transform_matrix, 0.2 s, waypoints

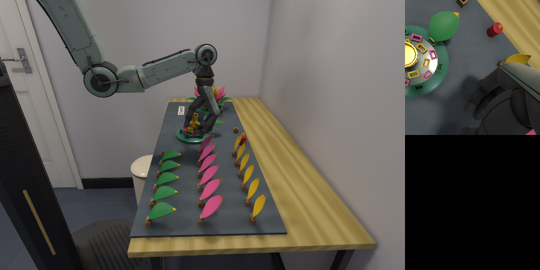R 421 -186 127, -59 24 -77, 62 -47 -62, 24, tips 20 35 149, 31 78 150, 8 78 150, -13 48 79. Base. Camera -52 -815 509, 56 68 -47, 77 -64 0
matrix: 0.514 0.623 -0.590 0.421 0.848 -0.473 0.240 -0.186 -0.130 -0.623 -0.771 0.127; gripper: 0.024; thumb: 0.020 0.035 0.149; index: 0.031 0.078 0.150; middle: 0.008 0.078 0.150; ring: -0.013 0.048 0.079
base: 0.000 0.000 0.000

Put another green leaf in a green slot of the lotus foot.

matrix: 0.496 0.619 -0.609 0.375 0.857 -0.461 0.230 -0.208 -0.139 -0.636 -0.759 0.111; gripper: 0.025; thumb: 0.020 0.034 0.149; index: 0.031 0.079 0.151
